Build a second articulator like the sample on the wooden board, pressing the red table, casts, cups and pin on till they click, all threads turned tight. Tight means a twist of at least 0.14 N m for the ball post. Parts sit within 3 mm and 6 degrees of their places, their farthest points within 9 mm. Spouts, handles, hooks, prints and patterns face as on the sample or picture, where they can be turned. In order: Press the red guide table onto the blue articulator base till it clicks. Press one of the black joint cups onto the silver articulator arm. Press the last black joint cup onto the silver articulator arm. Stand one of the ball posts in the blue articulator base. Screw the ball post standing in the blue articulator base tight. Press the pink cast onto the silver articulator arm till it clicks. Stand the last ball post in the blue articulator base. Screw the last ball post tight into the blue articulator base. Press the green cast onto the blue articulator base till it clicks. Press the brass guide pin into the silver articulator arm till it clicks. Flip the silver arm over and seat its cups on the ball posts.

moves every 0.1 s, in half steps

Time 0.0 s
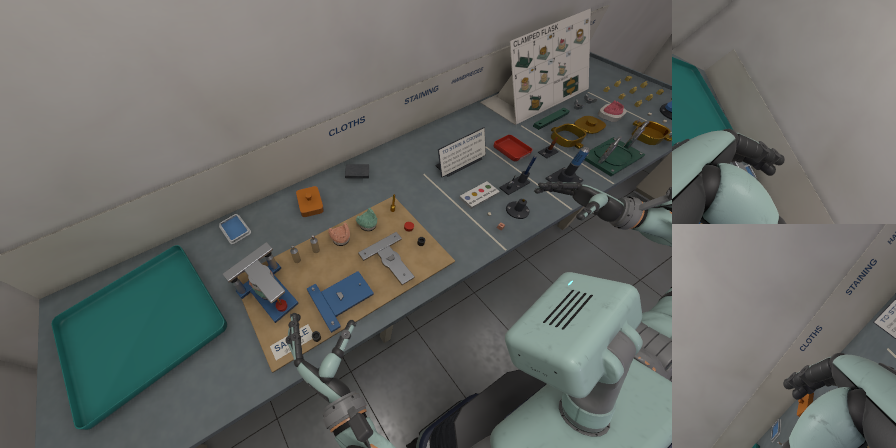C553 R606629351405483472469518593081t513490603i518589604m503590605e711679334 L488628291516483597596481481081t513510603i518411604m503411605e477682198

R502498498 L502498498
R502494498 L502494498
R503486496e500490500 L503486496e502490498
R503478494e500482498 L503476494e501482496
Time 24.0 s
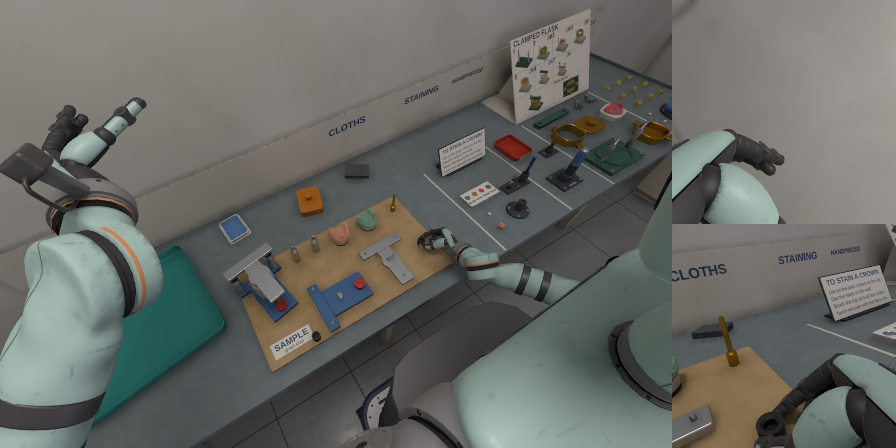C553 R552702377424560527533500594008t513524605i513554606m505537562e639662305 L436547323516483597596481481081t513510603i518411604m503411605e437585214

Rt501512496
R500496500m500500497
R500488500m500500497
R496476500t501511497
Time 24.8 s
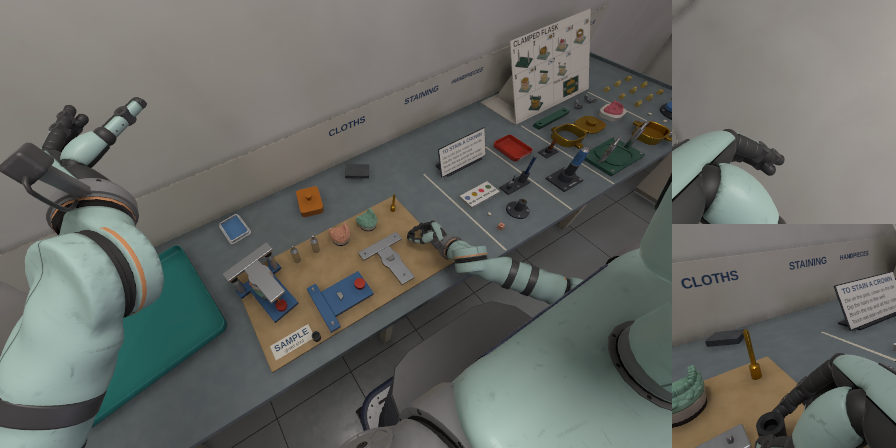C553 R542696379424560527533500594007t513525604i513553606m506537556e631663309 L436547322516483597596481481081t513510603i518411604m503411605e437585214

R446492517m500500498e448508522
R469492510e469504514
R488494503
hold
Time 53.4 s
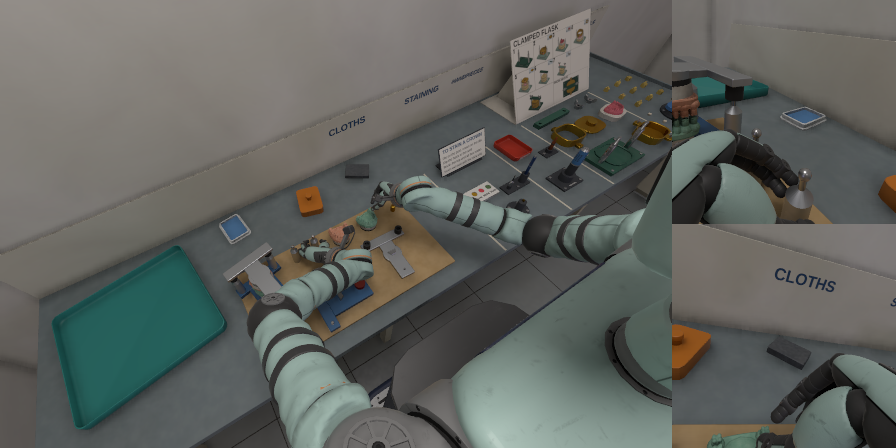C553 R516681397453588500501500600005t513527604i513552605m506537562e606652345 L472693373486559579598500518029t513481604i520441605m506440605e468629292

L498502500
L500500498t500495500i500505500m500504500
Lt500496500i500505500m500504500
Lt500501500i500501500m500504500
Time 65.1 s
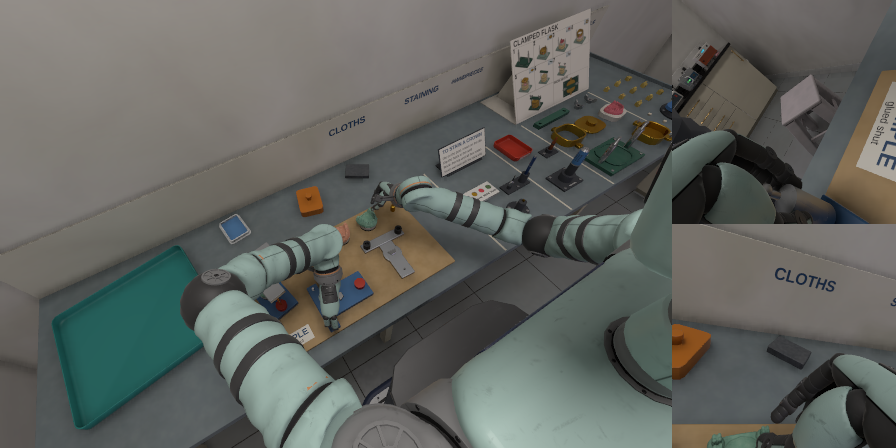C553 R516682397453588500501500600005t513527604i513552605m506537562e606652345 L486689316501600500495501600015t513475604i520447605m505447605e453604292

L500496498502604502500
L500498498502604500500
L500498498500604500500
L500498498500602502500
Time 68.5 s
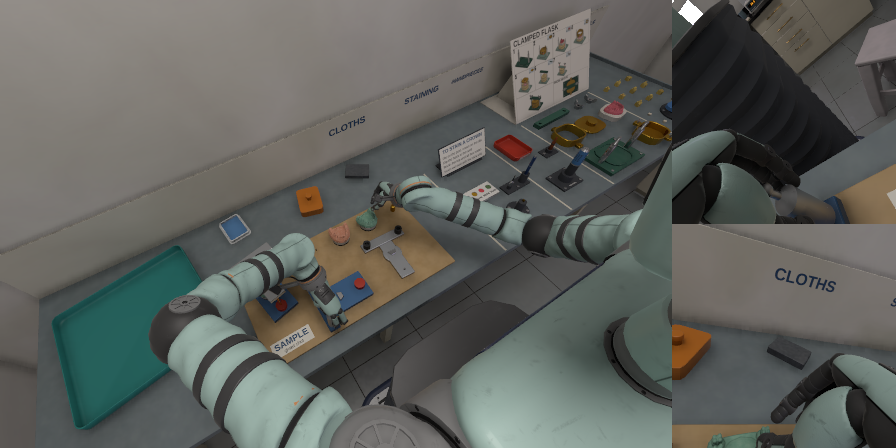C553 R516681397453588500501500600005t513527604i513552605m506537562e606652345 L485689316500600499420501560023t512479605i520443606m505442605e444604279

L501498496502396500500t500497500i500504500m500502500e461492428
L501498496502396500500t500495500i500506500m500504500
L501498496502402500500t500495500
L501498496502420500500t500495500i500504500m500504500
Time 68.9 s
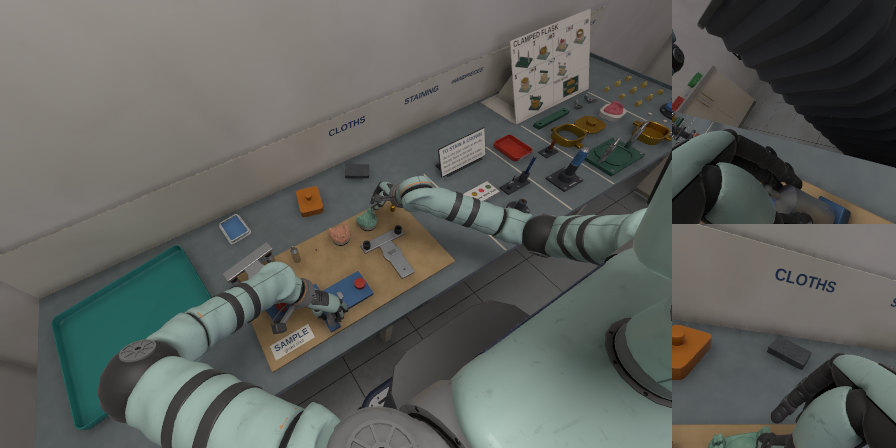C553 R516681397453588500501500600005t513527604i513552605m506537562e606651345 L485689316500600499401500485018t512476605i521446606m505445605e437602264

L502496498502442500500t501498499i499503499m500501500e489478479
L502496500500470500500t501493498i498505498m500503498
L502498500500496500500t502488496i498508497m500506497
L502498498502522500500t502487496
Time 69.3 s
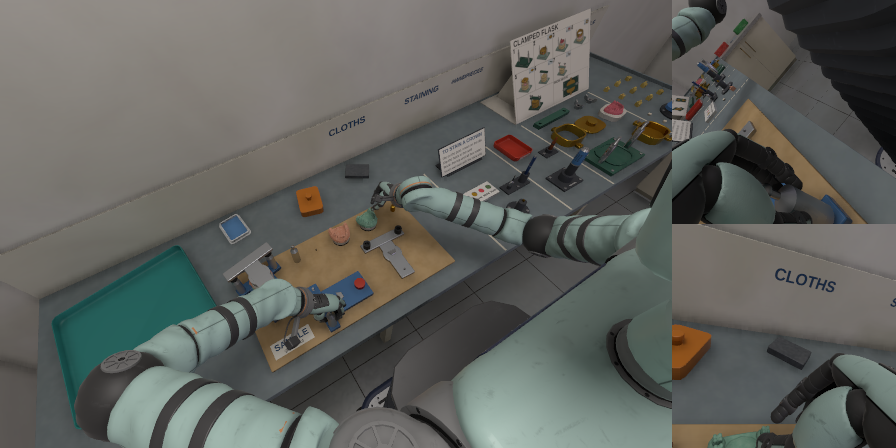C553 R516681397453588500501500600005t513527604i513552605m506537562e606651345 L485689316501600499409500459016t512475604i520447606m505446605e435599261

L502496498502548500500
L502496498500576500500e517524538
L502498498500596500500
L504496500500602500500
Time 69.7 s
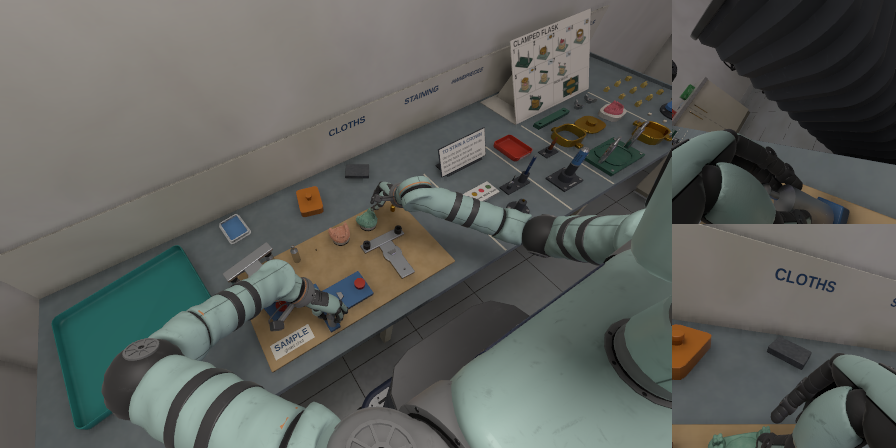C553 R516682397453588500501500600005t513527604i513552605m506537562e606652345 L485690316501600500401501511015t513474604i520447605m505446605e438604268

L504496498500604502500e540510576
L504496498502606502500
L502496498502606500500e545500571
L501496496500604500500
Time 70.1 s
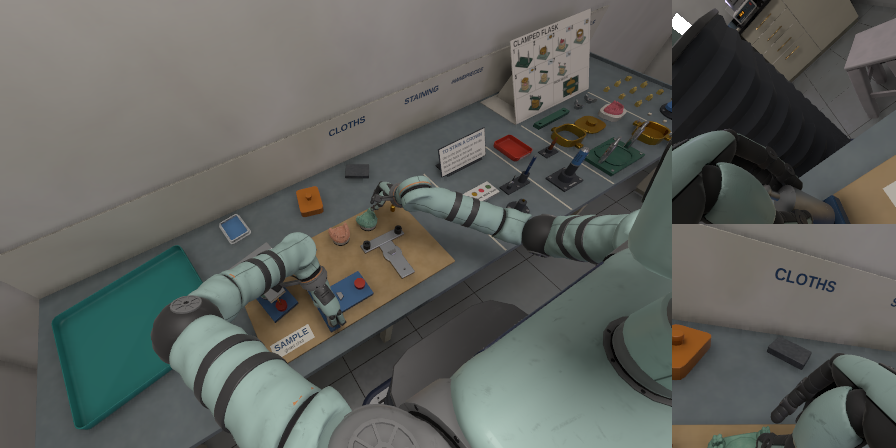C553 R516682397453588500501500600005t513527604i513552605m506537562e606652345 L485689316501600500439501579015t513474604i520447605m505446604e447605283

L501496496500604502500
L501498496500604502500
L501498496500606502500e535494538
L501496496502606502500t499487496m500504499
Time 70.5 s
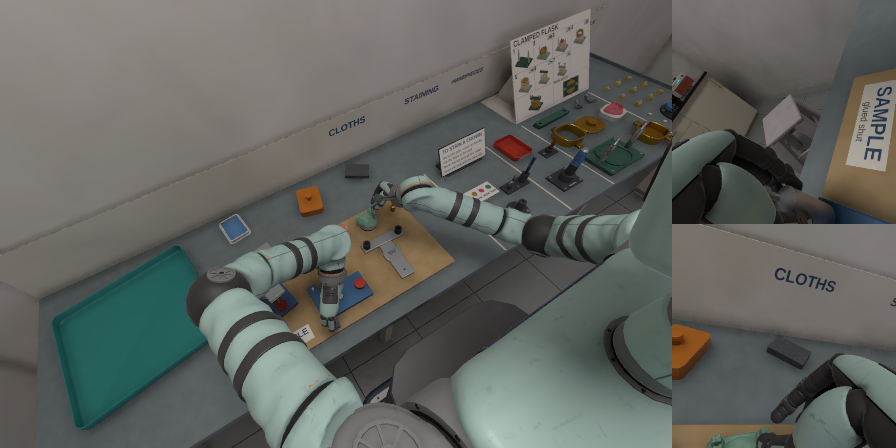C553 R516682397453588500501500600005t513527604i513552605m506537562e606652345 L485690316501600500514500599015t514475604i520448605m505447604e455605293

L501496496502604502500
L500498496500604502500
L500498496500604500500
L500498496502604500500
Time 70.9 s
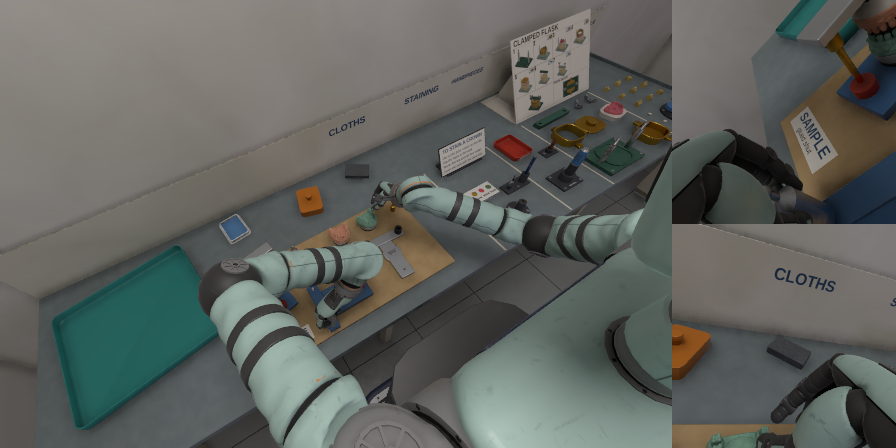C553 R516682397453588500501500600005t513527604i513552605m506537562e606652345 L485690317501600499581500559015t513475604i520448605m505447605e457605295

L499498494502602500500t500490497i499505499m500503499
L499496494502582500500t500497499i500502499m500501499
L500498496502558500500t500501500i500499500m500499500
L500498496502532500500i500499500m500498500
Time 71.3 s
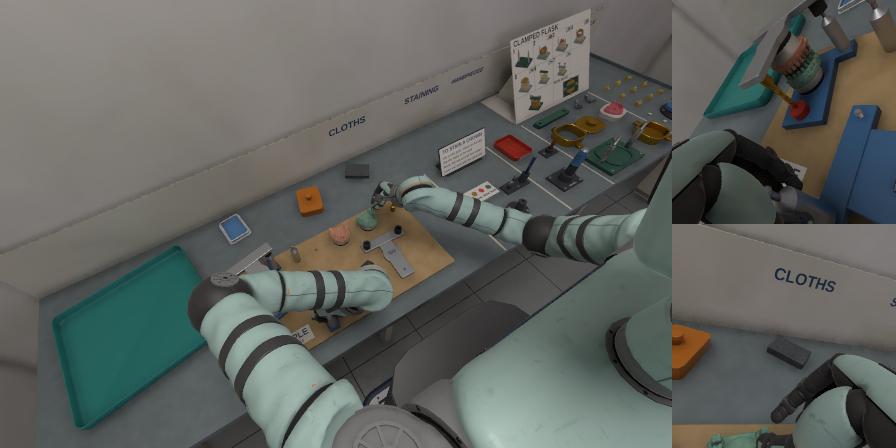C553 R516681397453588500501500600005t513527604i513552605m506537562e606652345 L485690316500600499600500500017t513476604i520447605m505446604e453607290

Lt499501500i500498500m500497500
Lt499501500i500497500m500497500
Lt499501500m500499500
L502498498500496500500
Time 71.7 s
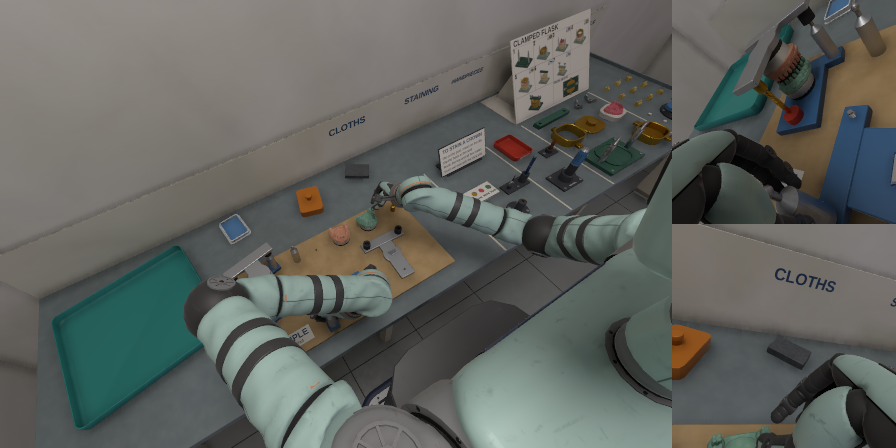C553 R516681397453588500501500600005t513527604i513552605m506537562e606652345 L485689316500600500600500496022t513478605i520445605m505443605e452607290

L502498498500478500500
L502496498500456500500i500499500
L500496498500428500500i500498500m500499501
L500496500500406500500
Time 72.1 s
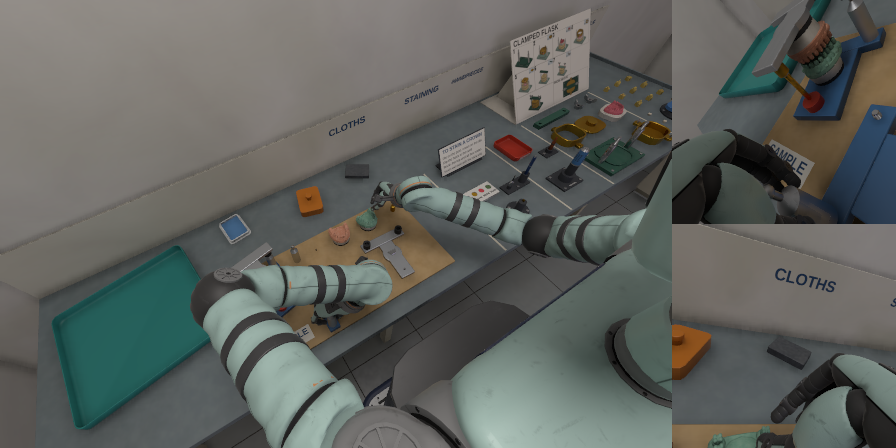C553 R516681397453588500501500600005t513527604i513552605m506537562e606652345 L485690316500600500596500529023t513479605i520443605m505444605e455606293

L502496500500396500500m500499500
L502498500500396500500
L500498498500396500500
L500496496500396498500
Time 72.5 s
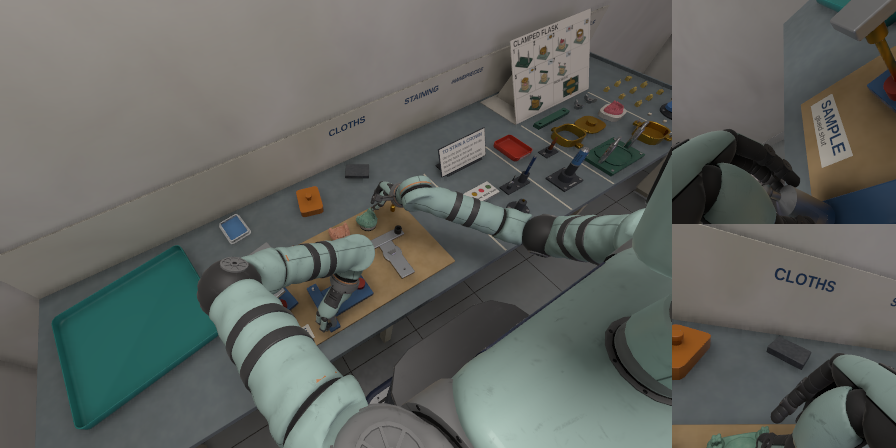C553 R516682397453588500501500600005t513527604i513552605m506537562e606652345 L486690316500600500554500584024t513479605i520442605m505443605e457604295

L500496496500398498500
L500498498498398500500
L500498498500398500500
L500498498500398500500
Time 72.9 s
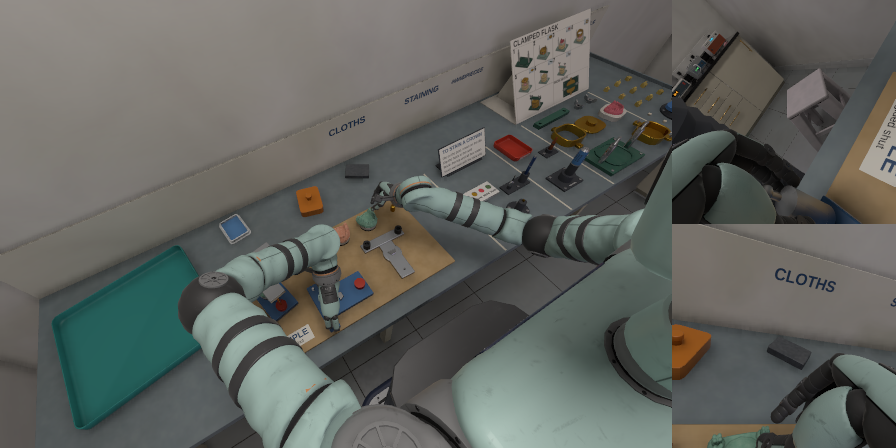C553 R516682397453588500501500600005t513527604i513552605m506537562e606652345 L485689316500600500468500595024t513479605i520442605m505443605e451605288

L502496498500396500500
L500496496500396500500
L500498496502398498500e457496431
L501498496502398500500t500496500i500503500m500502501
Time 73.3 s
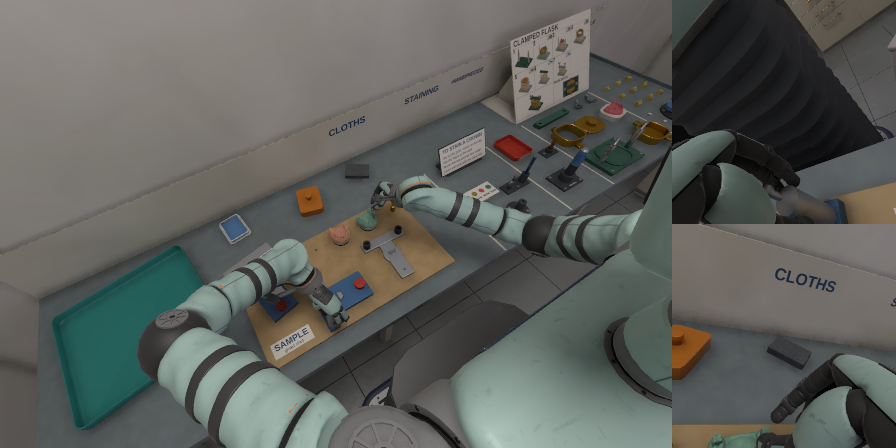C553 R516681397453588500501500600005t513527604i513552605m506537562e606652345 L485689316500600499409500542024t513479605i520442605m505443605e441605275

L501498496500398500500t500494500i500505500m500504501
L501498496500402500500m500504500e472482437
L502496498502420500500t500495500i500505500m500506500
L504496498502442500500t500497499i499502500m500503499
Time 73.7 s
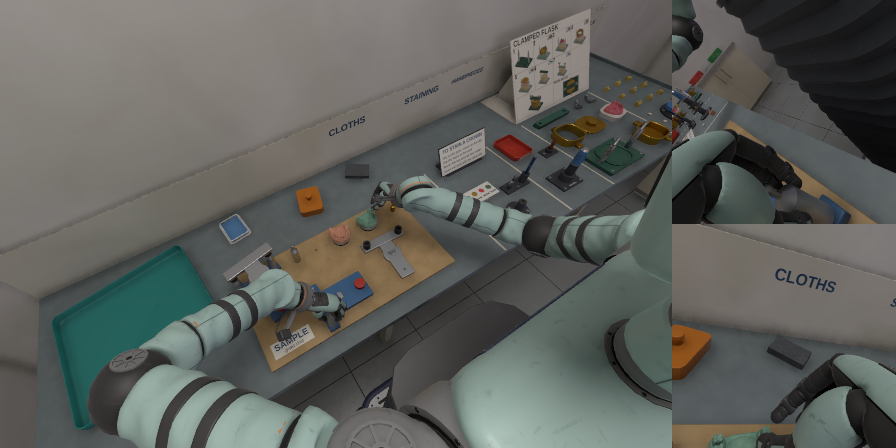C553 R516681397453588500501500600005t513527604i513552605m506537562e606652345 L485689316500600499403500478017t512475605i521445606m505445606e436601262

L504498498502470500500t501492498i499504499m500505498
L502498498502496500500t502487496i498506498m500506497
L502498498502522500500t503485495i499507498m500507497
L502498498500546500500t503485495i499508497m500508497e508516517
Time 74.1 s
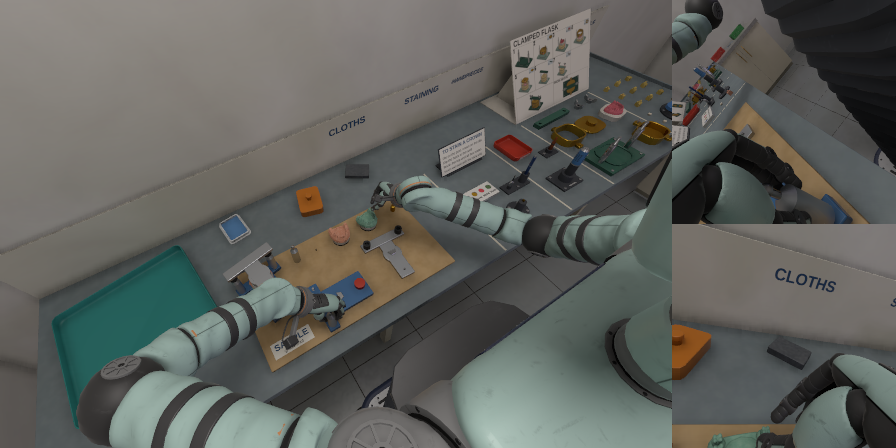C553 R516681397453588500501500600005t513527604i513552605m506537562e606652345 L485689316501600500406501465015t513474605i520446606m505446606e435601260

L504498498500574500500
L504498498500596500500t501486496
L504496498500604500500e533514571
L504496498500604502500
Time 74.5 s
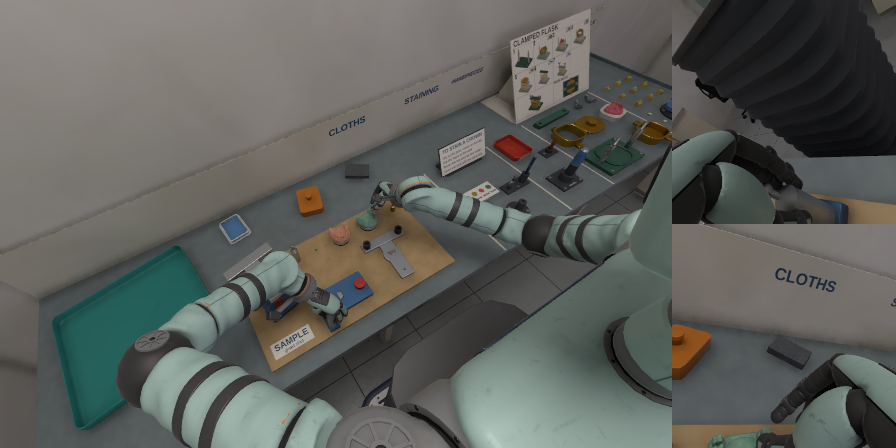C553 R516682397453588500501500600005t513527604i513552605m506537562e606652345 L485689316501600500405501531015t513474605i521447605m505447605e440605271

L501498496500604502500
L501498496500604500500e545500569
L501496496500606500500
L501496496502606502500
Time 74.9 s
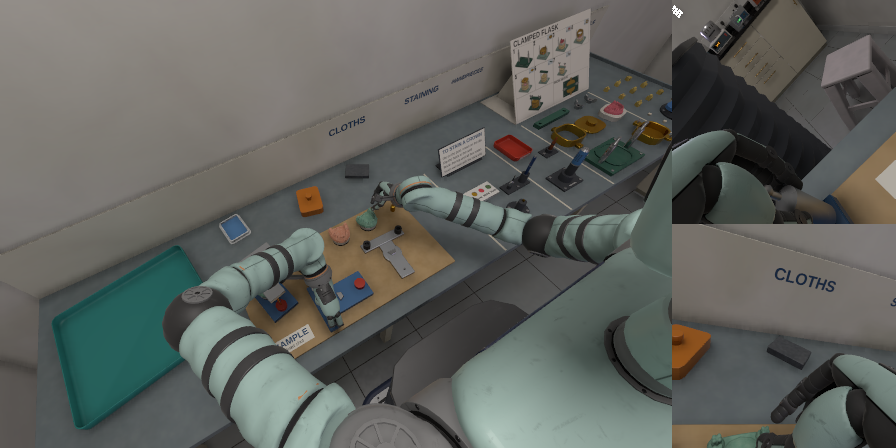C553 R516682397453588500501500600005t513527604i513552605m506537562e606652345 L485689316501600500456501590015t513475605i521448605m505447605e449605286

L501498496502604502500
L500498496500604502500
L500498496500604502500e528494531
L500498496500606502500
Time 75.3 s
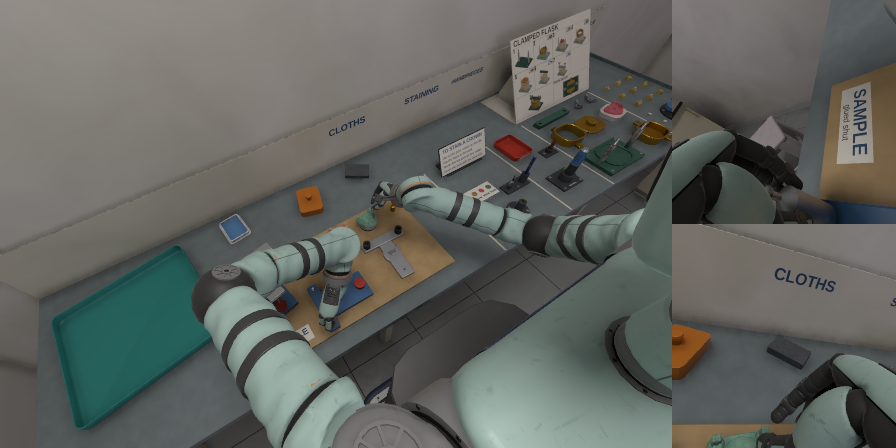C553 R516682397453588500501500600005t513527604i513552605m506537562e606652345 L486689316501600500534500594015t513475605i521448605m505448605e456605294

L500498496500604500500
L500498496502604500500
L498498496502604500500
L500498496502600500500t500488496i499504499m500504498
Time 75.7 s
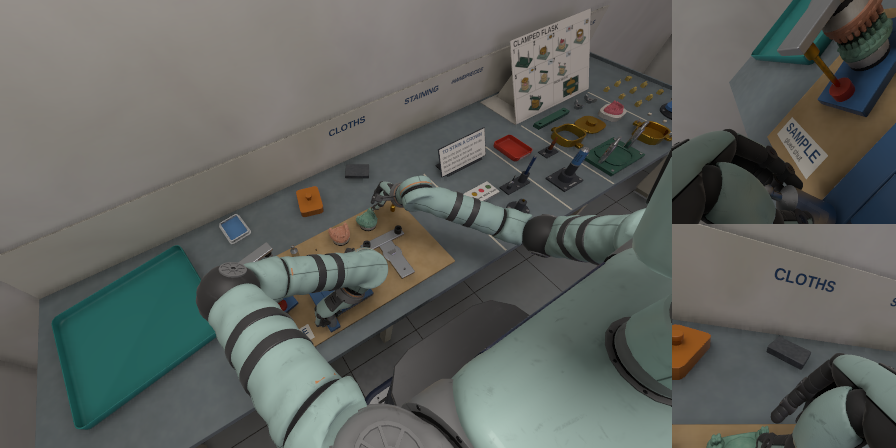C553 R516681397453588500501500600005t513527604i513552605m506537562e606652345 L486690316501600499591500541015t513475605i521448605m505448605e456606294

L500498498502582500500t500496499i500501500m500501500
L500498498502558500500t500501500i500499500m500499500
L500496498502532500500t500501500i500499500m500499500
Lt500502500i500498500m500498500
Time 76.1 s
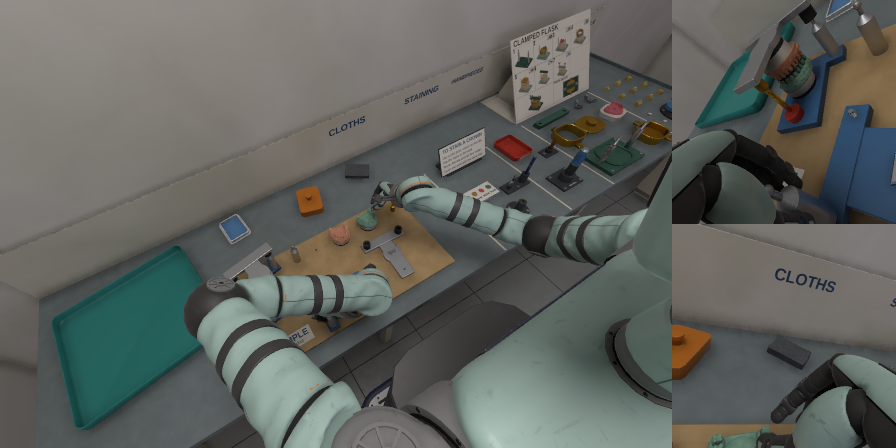C553 R516681397453588500501500600005t513527604i513552605m506537562e606652345 L485689316501600500600499496018t514477605i521446605m505446606e452608289

Lt500502500i500498500m500497500
Lt500503500i500497500m500496500
Li500498500
L500498496500496500500t499502500
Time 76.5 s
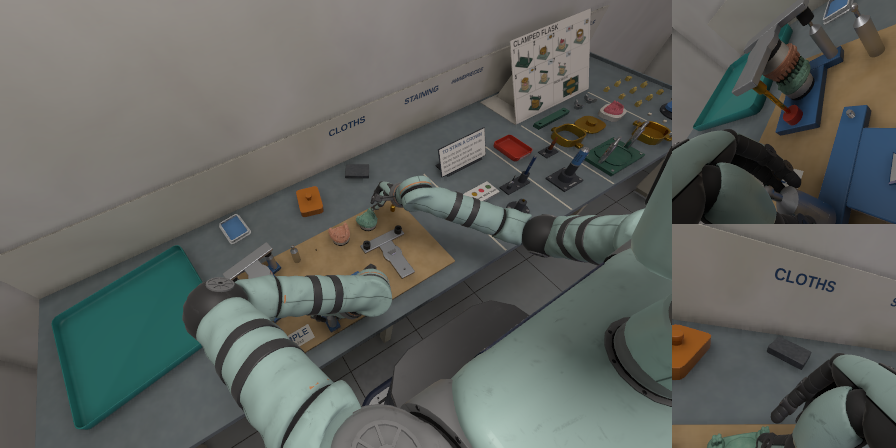C553 R516681397453588500501500600005t513527604i513552605m506537562e606652345 L486689316501600500600499495024t514479605i521444605m505443606e452608289

L500498496500478500500t499500500i499499500
L502498498500454500500
L502498500500428500500t500499499
L500496500498406500500
